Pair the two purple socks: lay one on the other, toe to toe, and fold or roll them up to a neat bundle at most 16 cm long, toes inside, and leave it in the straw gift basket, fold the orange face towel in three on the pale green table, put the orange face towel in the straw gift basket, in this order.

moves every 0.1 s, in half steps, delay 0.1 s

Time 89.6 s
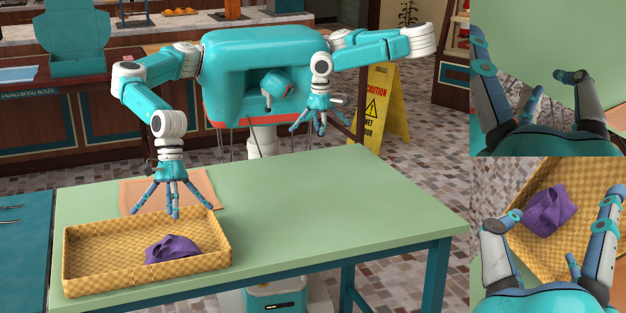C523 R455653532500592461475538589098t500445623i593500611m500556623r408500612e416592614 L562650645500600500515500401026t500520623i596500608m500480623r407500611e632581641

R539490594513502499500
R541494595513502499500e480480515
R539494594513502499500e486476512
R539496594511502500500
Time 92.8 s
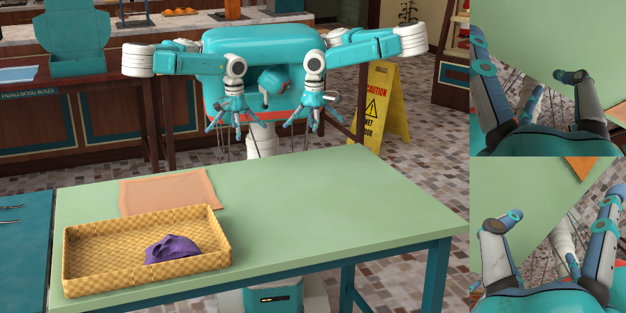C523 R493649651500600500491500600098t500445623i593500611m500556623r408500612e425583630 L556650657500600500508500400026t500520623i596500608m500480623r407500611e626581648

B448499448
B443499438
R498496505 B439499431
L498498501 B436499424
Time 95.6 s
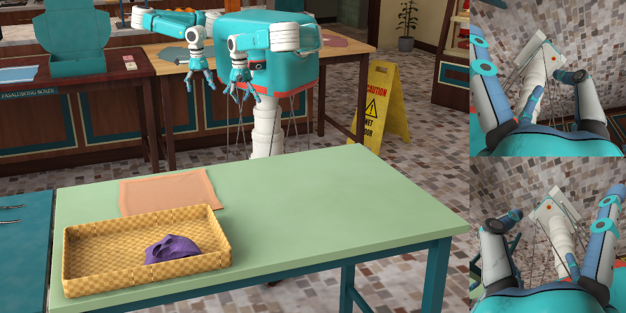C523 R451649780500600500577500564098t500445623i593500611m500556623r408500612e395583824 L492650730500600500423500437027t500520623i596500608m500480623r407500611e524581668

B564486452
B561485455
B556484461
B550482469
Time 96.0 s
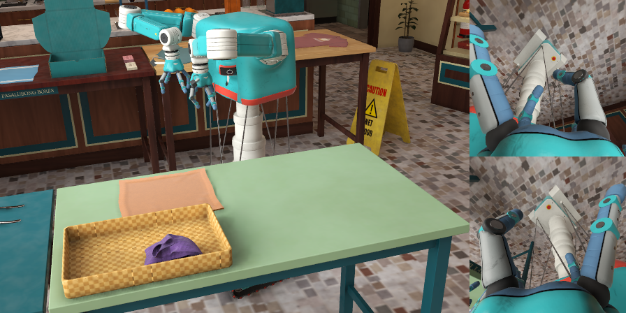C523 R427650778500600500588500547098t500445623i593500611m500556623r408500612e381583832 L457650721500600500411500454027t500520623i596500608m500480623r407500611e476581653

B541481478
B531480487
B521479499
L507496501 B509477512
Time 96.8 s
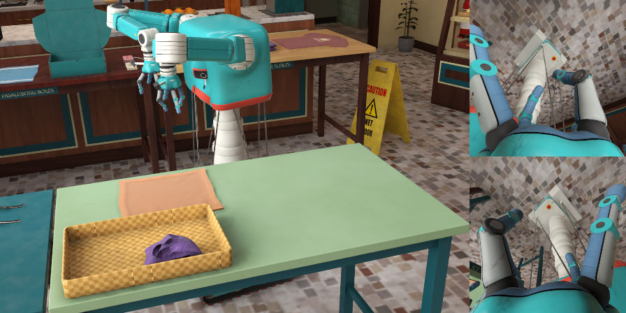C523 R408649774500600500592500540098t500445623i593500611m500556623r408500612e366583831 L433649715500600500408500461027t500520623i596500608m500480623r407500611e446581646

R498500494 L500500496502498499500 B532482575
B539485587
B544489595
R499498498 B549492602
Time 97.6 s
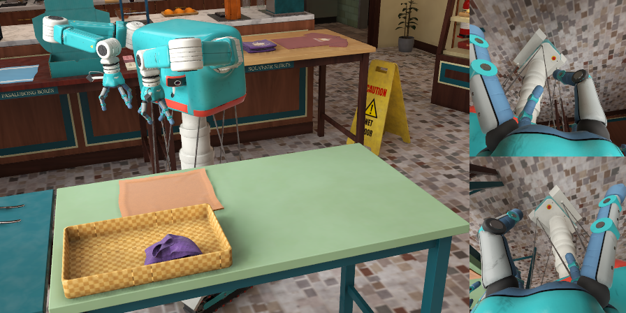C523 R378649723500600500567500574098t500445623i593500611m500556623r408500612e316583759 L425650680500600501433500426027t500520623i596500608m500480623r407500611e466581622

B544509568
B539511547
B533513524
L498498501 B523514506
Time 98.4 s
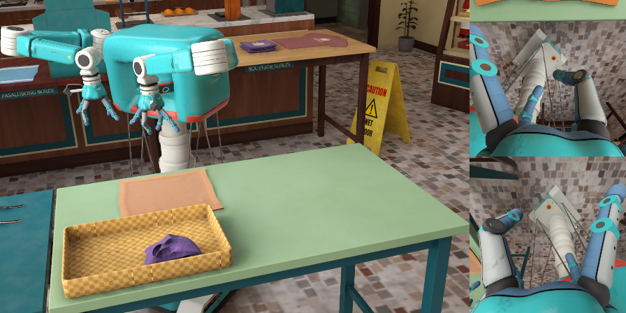C523 R371649694500600500551500586098t500445623i593500611m500556623r408500612e304583717 L426650662500600501449500414027t500520623i596500608m500480623r407500611e478581613

hold
hold
hold
B500500502
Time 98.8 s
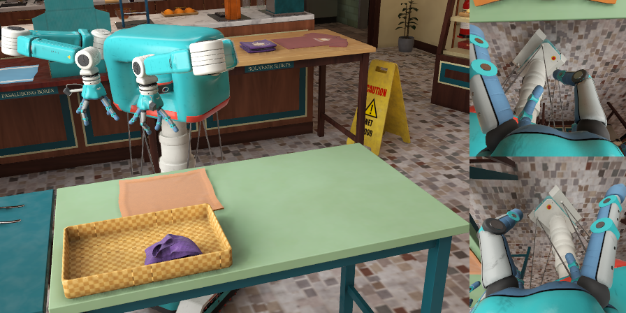C523 R371649694500600500551500586098t500445623i593500611m500556623r408500612e304583717 L426650661500600501449500414027t500520623i596500608m500480623r407500611e478581613

B501500512
B504500528
B506501544
R501498497 B506502553
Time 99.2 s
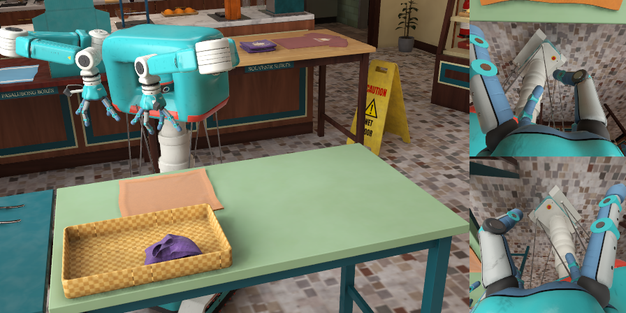C523 R373649689500600500544500590098t500445623i593500611m500556623r408500612e304583706 L430650660500600501456500410027t500520623i596500608m500480623r407500611e486581616

L502498499 B507503560
B508506562
R502498499 B508508561
B507510554
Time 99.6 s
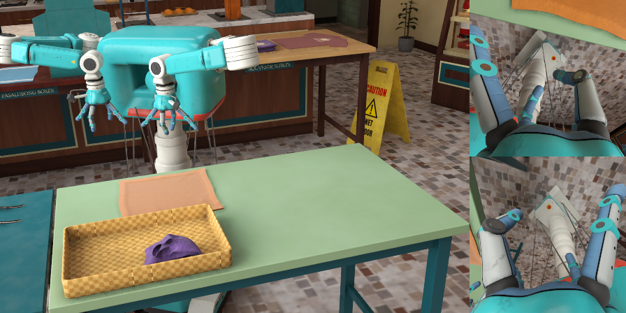C523 R381649674500600500525500597098t500445623i593500611m500556623r408500612e310583677 L443650659500600501475500403027t500520623i596500608m500480623r407500611e506581627

B506513542
B504515531
B502517516
R497498503 L497498503 B500518507
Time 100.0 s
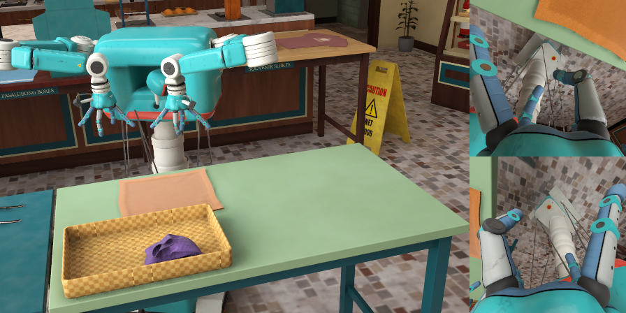C523 R386650666500600500513499599098t500445623i593500611m500556623r408500612e315583661 L449650658499600501487501401027t500520623i596500608m500480623r407500611e516581634

R500496504 L500496504 B506518508
B519519522
B534519527
B544517531
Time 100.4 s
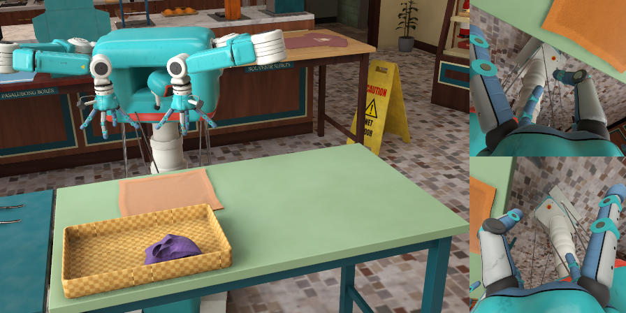C523 R392649653500600500503500600098t500445623i593500611m500556623r408500612e322583641 L456650651499600500497500400027t500520623i596500608m500480623r407500611e524581634

B551518538
B553519539
B549520537
B542521528
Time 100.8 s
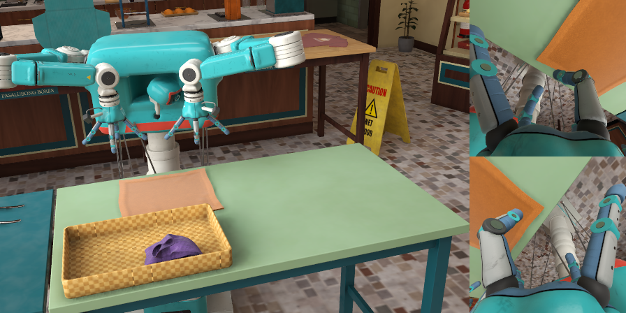C523 R404650623500600501485500599098t500445623i593500611m500556623r408500612e337583599 L467650633499600501515501401027t500520623i596500608m500480623r407500611e537581629

B530522511
B514523494
hold
hold
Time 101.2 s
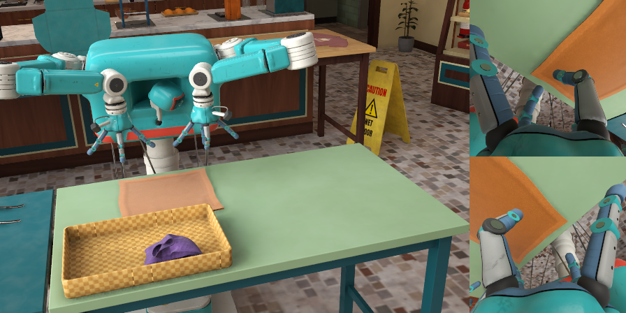C523 R407649614500600500483500598098t500445623i593500611m500556623r408500612e341583587 L470650625499600500518501402027t500520623i596500608m500480623r407500611e540581623

hold
hold
hold
hold
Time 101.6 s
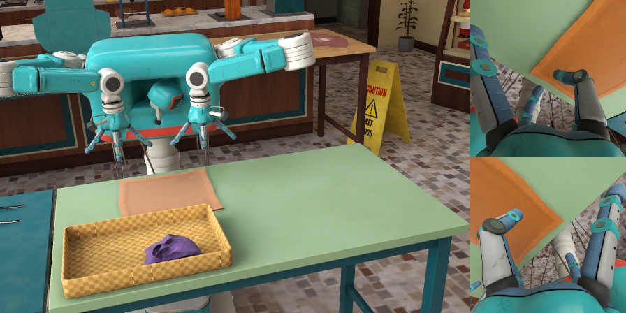C523 R406649614500600500483500599098t500445623i593500611m500556623r408500612e340583588 L469650625499600500517500401027t500520623i596500608m500480623r407500611e540581622

hold
hold
hold
R500498504t500501500m500499500 L498498505 B500500500
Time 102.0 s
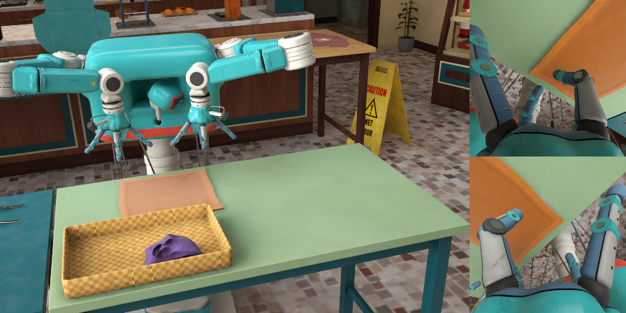C523 R406649614500600500483500599098t500445623i593500611m500556623r408500612e340583588 L470650625499600500517501402027t500520623i596500608m500480623r407500611e540581623

R503508507500498500500t500509500m500490500 L493508509500498500500
R505522511500496500500t500512500m500487500 L486520514500496500500
R504532520500494500500m500487500 L478530524500496500500
R505540524498492501500t500505500m500488500 L474536530499494498500
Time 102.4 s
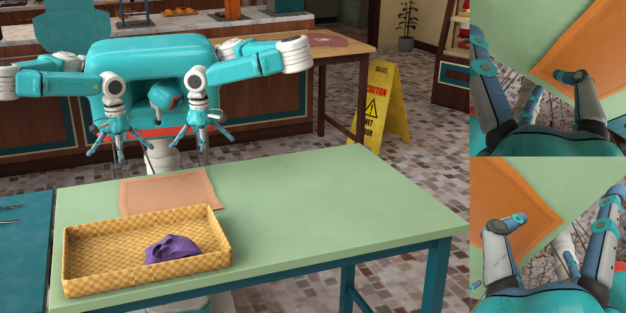C523 R407654617500600500480500598076t500455623i593500611m500545623r408500612e343586587 L467654628499600500519500402027t500520623i596500608m500480623r407500611e536584619

R507546523498494501500t500503500m500488500 L475544530499492498500
R507548521500494500500t500504500m500488500 L477546529500494500500
R503548523t500511500m500488500 L482546529500496500500
R500544522t500512500m500488500 L486546525
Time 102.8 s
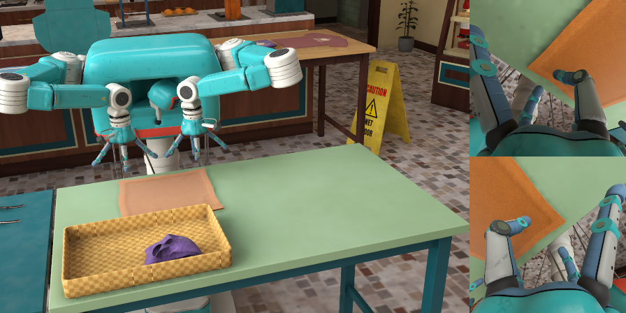C523 R408665621500600500476500597057t500461623i593500611m500531623r408500612e349595585 L462665635500600500524500403027t500520623i596500608m500480623r407500611e528593614

R498534516t500512500m500489500 L492538518
R497524510t500513500m500495500 L496526512
R500512506t500506500 L497512508e494506496
Rt500507497i502500498m500488495r497500497 L499502503
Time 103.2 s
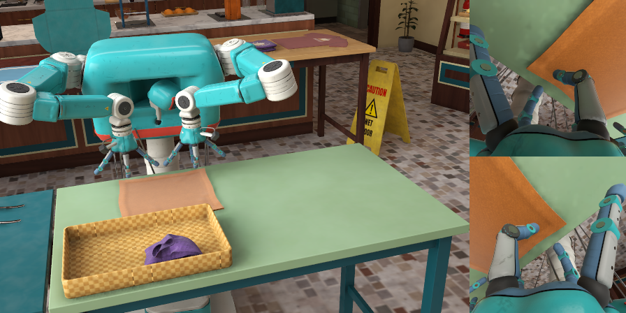C523 R408671624500600500476500597033t500476623i594500611m500523623r408500612e351600585 L461671637500600500524500403027t500520623i596500608m500480623r407500611e525599613

Rt500503500i503500497m500498500r496500496
Rt500507498i502500498m500491497r497500497
R498498501t500513494i499500500m500484492r499500499 L501500502
R497510499t500501500i503500497m500499500r496500496 L502512506
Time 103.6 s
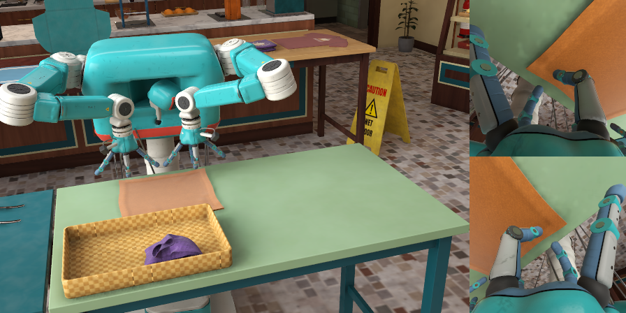C523 R408672624500600500476500597014t500485620i592500612m500512619r408500612e350600585 L461672637500600500524500403027t500520623i596500608m500480623r407500611e525599613

R497524499t500495503i503500497m500509504r497500497 L504524509498500501500
R500526500i504500497 L503526507
R500524500m500507503 L502524504
R500516500 L499516503
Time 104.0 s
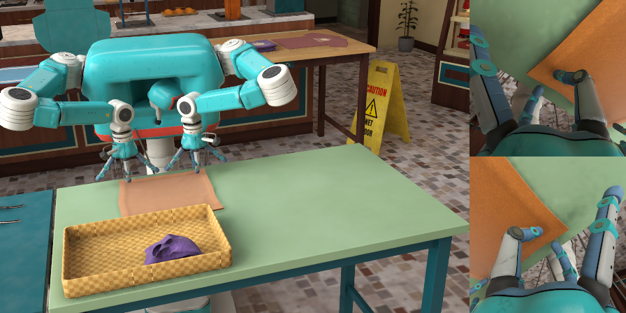C523 R408677623500600500476500597026t500480623i593500612m500519623r409500613e350605585 L461677638500600499524499403026t500520623i596500608m500480623r407500611e525604613

R498506501i503500497 L499506503
R498502501
R499504503i503500497
R499502503500500500500i502500498 Lt500502501
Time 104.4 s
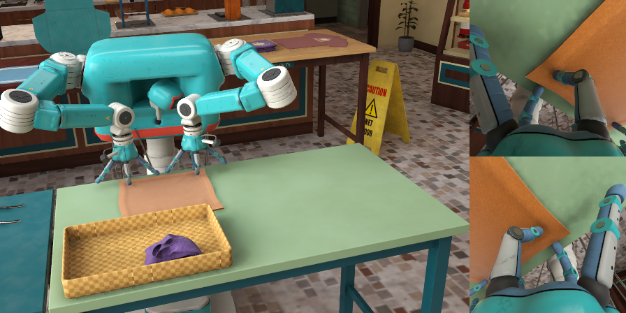C523 R408678623500600500476500597025t500481623i593500611m500520623r409500613e350606585 L461678638500600499524499403026t500519622i596500608m500480623r407500611e525604613

Rt500498501m500501500
Rt500498501 Lt500502502
Ri502500498
Rt500502501i504500497m500496500r495500495 Lt500499501m500504500
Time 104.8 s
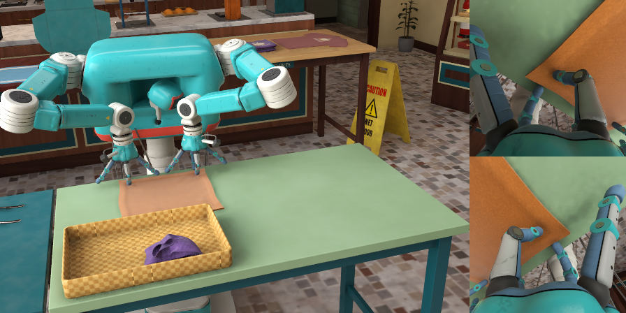C523 R408678623500600499476501597026t500481623i592500612m500520623r409500613e350606585 L461678638500600498524498403026t500519623i596500608m500480623r407500611e525604613

Rt500504501 Lt500496501m500505500
Rm500495500 Lt500501501m500505500
R499502503t500505500m500495500 Lm500506500
Rt500505500m500495500 Lm500506500
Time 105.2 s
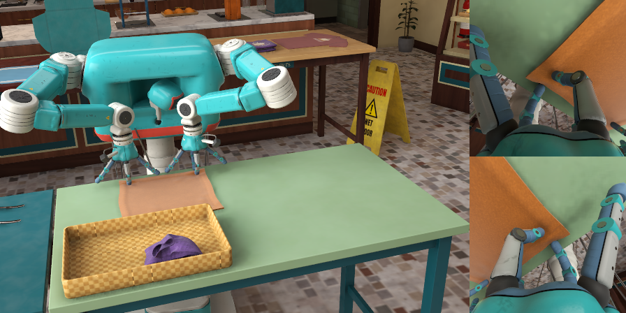C523 R408678623500600499476501597017t500485623i595500610m500515623r408500612e350605585 L461678638500600498524498403019t500518623i596500608m500485624r407500611e525604613

Rt500505500m500495500 Lm500506500
Rt500505500m500495500 Lm500506500
Rt500504500m500495500 Lm500506500
Rt500504500m500494500 Lm500507499
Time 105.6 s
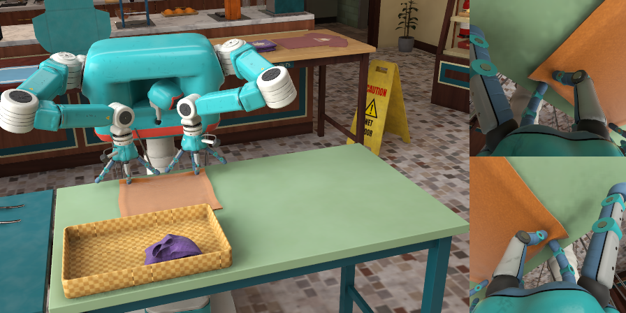C523 R408678623500600499476501597005t500491623i595500610m500510623r408500612e350605585 L461678638500600499524499403014t500519623i596500608m500492624r407500611e525604613

Rt500504500m500494500 Lm500508501
Rt500499500m500493500 L501504502m500508501
Rt500501499m500492500 Lt500499500m500507500r497500497
Rt500513493i500500499m500482488r497500498 Lt500488495i497500502m500516488r498500498
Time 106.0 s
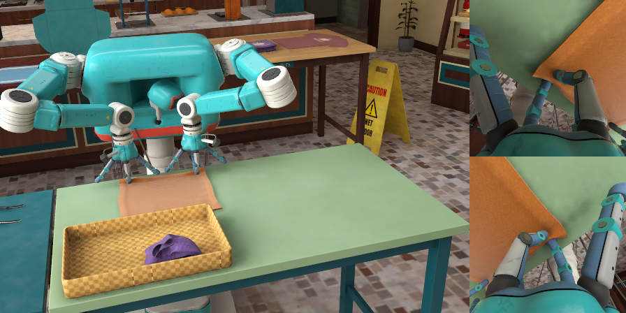C523 R408678623500600499476501597003t500490624i595500610m500506626r408500612e350605585 L461677639500600499524499403008t500520623i596500608m500499626r407500611e525604613

Rt500523486i498500502m500470475r499500500 Lt500478488i496500504m500529474r501500501
Rt500529479i495500504m500464463r503500502 Lt500474484i495500504m500533465r503500502
Ri495500504m500463464r506500505 Li495500504m500533467r504500503
Ri495500504r506500504 Li495500504r505500503
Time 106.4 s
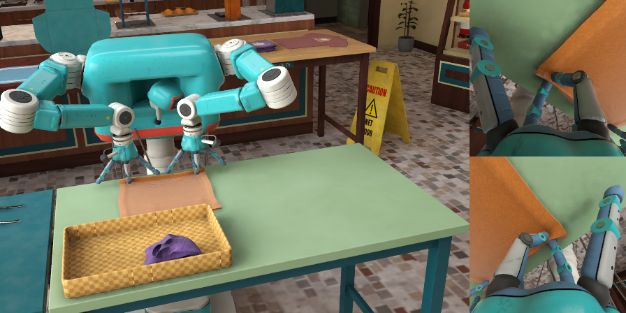C523 R408678623500600500476501597000t500494623i590500614m500506625r411500615e350605585 L461678638500600499524499403000t500515621i591500613m500502623r410500614e525605613

Ri495500503r503500502 Li495500504r506500504
Rr502500501 Li494500504r506500504
R498500501i497500502r504500503 L501500502503500501500i494500504r506500503
R499488498503500501500i495500503r505500503 L503488497504500500500i494500504r506500503
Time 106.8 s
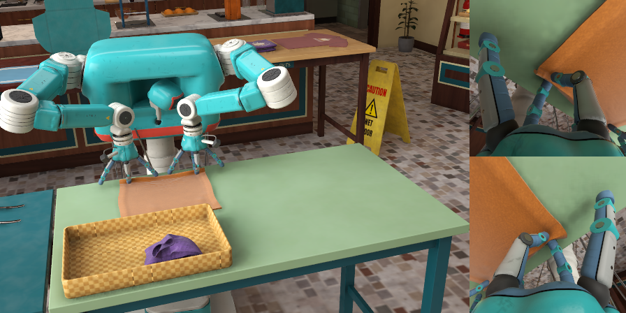C523 R408678623500600500476500597000t500494623i585500617m500507625r415500617e350605585 L461678638500600499524499403000t500515621i585500617m500502623r417500618e526604613

R503472490505500502500i494500503r504500502 L504472490507500501500i494500503
R505452476508500503500i496500502r501500500 L507454475510500503500r505500503
R508440462512500504500i497500502r502500501 L510444461514500503500
R514444449519500505500i496500502r504500502 L515446446519500503500i496500502
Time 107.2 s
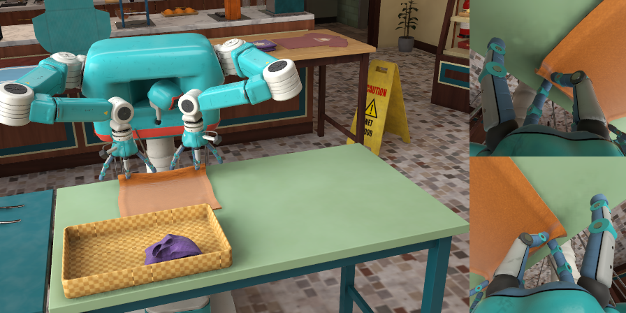C523 R409669618498600506476494597000t500494623i580500620m500507625r418500619e347598585 L463669633498600507524507403000t500515621i579500620m500502623r422500621e531597616

R516458439525500507500i497500501 L516460439524500505500
R520484433526500506500i499500500 L518486432526500506500
R519508431526500505500t500525481i499500500r502500501 L519510431526500506500t500478486
R516530435521500504500r502500501 L517532437522500506500r500500499
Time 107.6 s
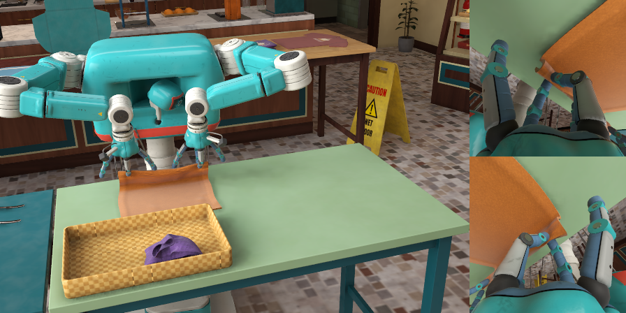C523 R413665604494596526477473594000t500494623i577500621m500507625r422500621e346597585 L466665619493596526523527407000t500515621i576500622m500502623r424500622e538596619

R514542445518500506500i498500501 L515544446517502504500
R512538461512500504500 L510540461514502503500
R507526475507500501500 L505526476510500503500r501500500
R502512488503500501500r501500500 L503510490
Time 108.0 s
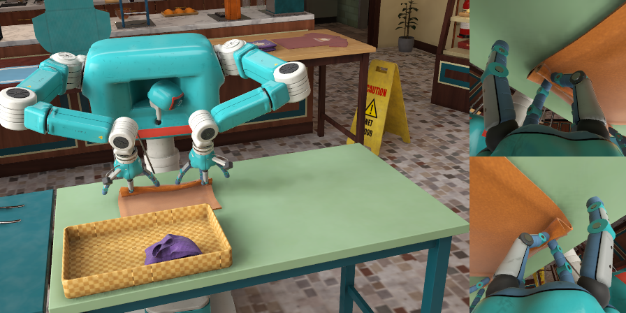C523 R415673595491593536478463590000t500494623i575500622m500507625r423500622e351605585 L468674610491592537522539410000t500515621i576500622m500502623r424500621e536604618

hold
R499498503500500500500r501500500
hold
R500496500i501500500m500464465 Lm500532468r499500500
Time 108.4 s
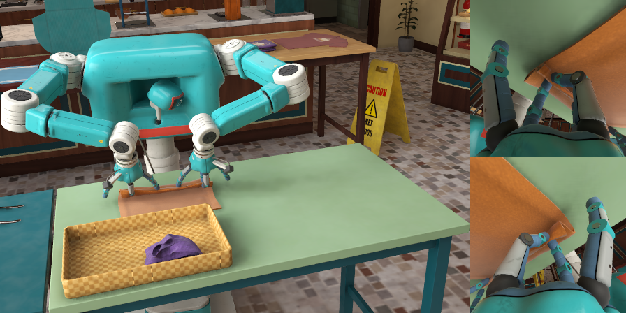C523 R415674594491593537478462590000t500494623i575500622m500507625r424500622e352605585 L469674609491592537522539410000t500515621i576500622m500502623r425500622e536604618

Rt500516488i506500497m500473477r495500498 Lt500484491i505500497m500522479r495500498
Rt500499497i512500494m500494492r488500494 L501496502t500496498i512500493m500498495r488500494
R499494503t500487500i518500488m500511498r485500491 Lt500505502i515500491m500481500r484500491
R500492500t500485501m500514499r488500492 L500492500497500499500t500507503i514500490m500479500
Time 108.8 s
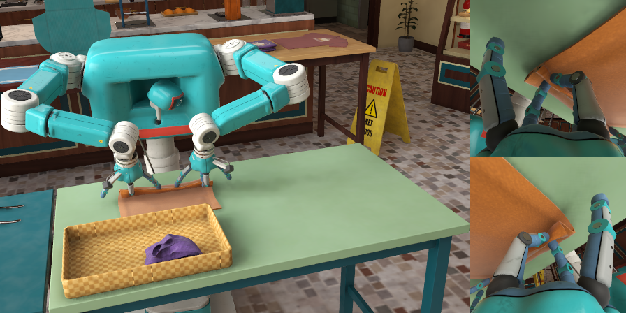C523 R415674594491593537478462590005t500490621i587500616m500508622r414500617e351605585 L469674609491592537522538410005t500514621i586500616m500495622r414500617e536604618

R504480488493500499500t500486502i508500493m500515501r491500493 L502480488492500497500t500509503i511500492m500481500r490500492
R507468475483500496500t500495501m500508501r493500494 L505468474483500496500t500503501m500491501
R509464459475500493500i505500496m500502501e497460499 L510464457474500494500
R513468447470500491500 L512466441468500491500m500500501
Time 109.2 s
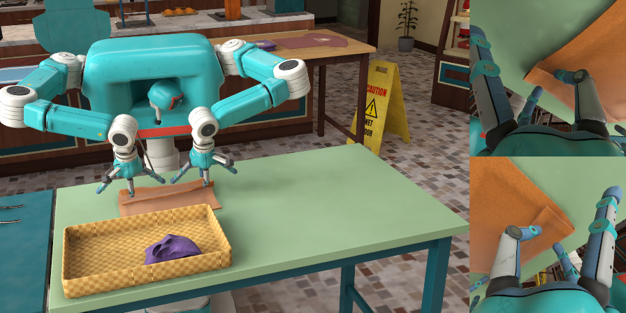C523 R417668588494596526477473593029t500479623i592500612m500521623r405500609e351599585 L470668603494596526523526406029t500521623i597500608m500479623r408500612e536598618

R517476437467500492500t500501500i505500496 L514474429467500492500m500501500
R519486430467500492500 L516486424468500491500r495500495
R519502430475500493500 L517502426475500493500
R516516435483500496500 L515516431483500496500
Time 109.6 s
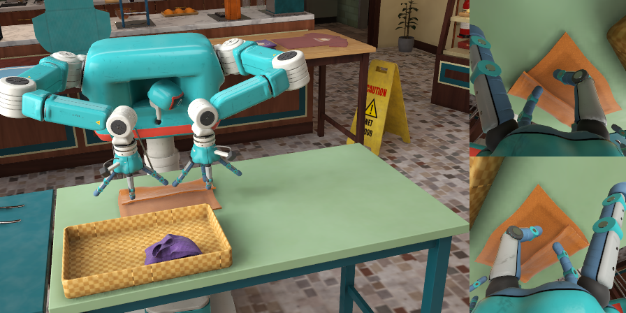C523 R421666572499600504476496597028t500480623i595500609m500520623r404500608e352596585 L474666586500600503524503403028t500521623i597500608m500479623r407500611e535594617

R514524451 L513524447r497500497
R510524468497500499500 L510524466497500499500r497500497e489510494
R503514486 L505514485
R499502498
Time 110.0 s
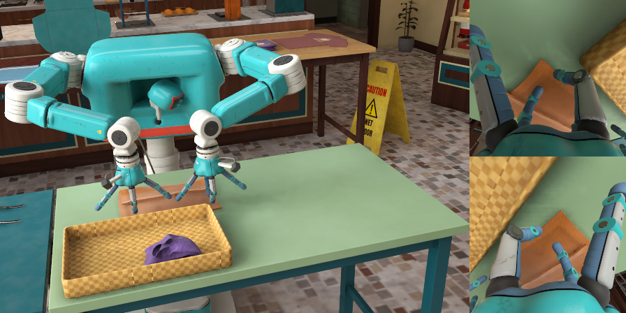C523 R423671564500600501476499597028t500480623i595500609m500520623r404500608e356600584 L476671577500600500524500403028t500521623i597500608m500479623r407500612e532596616

hold
hold
R498500501 L499500503
R493512503 L497514503
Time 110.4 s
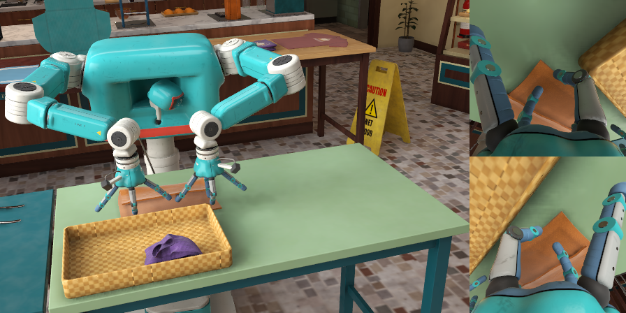C523 R422671564500600500476500597028t500480623i595500609m500520623r404500608e356600584 L476671577500600500524500403028t500521623i597500608m500479623r407500612e532596616

R488526507 L493528505498500501500
R490530506 L493532505
R493528505 L495528504
R497518503 L499518503501500502500
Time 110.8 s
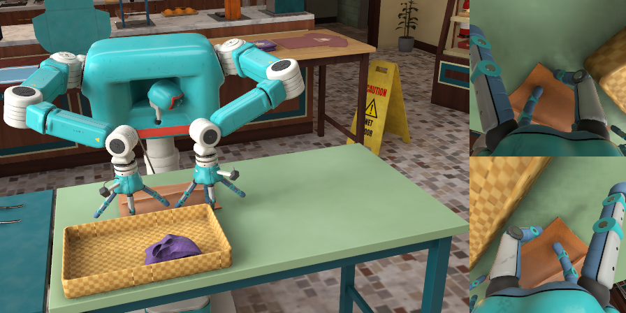C523 R420678565500600500476500597028t500480623i595500609m500520623r404500608e354603585 L474677578500600499524499403027t500521623i597500608m500481622r407500612e531600615

R498510501
R500506500 L501508502t500499499m500498501
L501506502t500495498i499500501m500503499r497500498
Lt500492497i496500503m500508498r501500500
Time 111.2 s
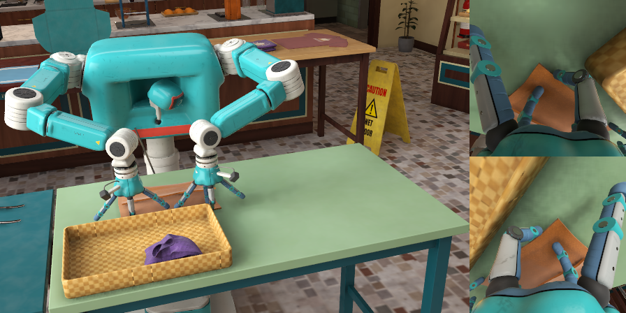C523 R420678565500600500476500597027t500480623i595500609m500519622r404500608e355604585 L474677578499600500524500403024t500519622i596500608m500482621r407500611e531601616

Lt500489495i493500505m500512495r503500503
Rm500502501 Li495500504r505500504
Lt500497499i495500504m500504499r505500504
R500504500497500499500m500502502 Lt500502502i494500504m500497503r505500504
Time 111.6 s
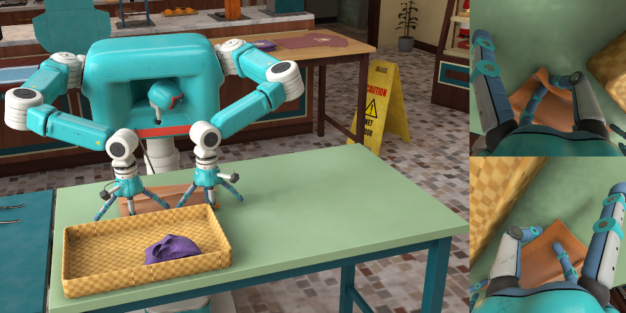C523 R420678565500600501476499597027t500480623i595500609m500520622r404500608e355604585 L474678578499600500524500403005t500510618i590500613m500492617r411500614e531601616

Rt500501500m500500501 Lt500504503m500494504r505500503
Rt500505498i499500500m500495498r502500502 Li495500503m500494504r501500501
R498504501500500500500t500508497i497500503m500490496r504500504 L501502502t500503502i499500501m500494504r498500498
Rt500506497i494500505m500492497r505500504 L501504502i502500499
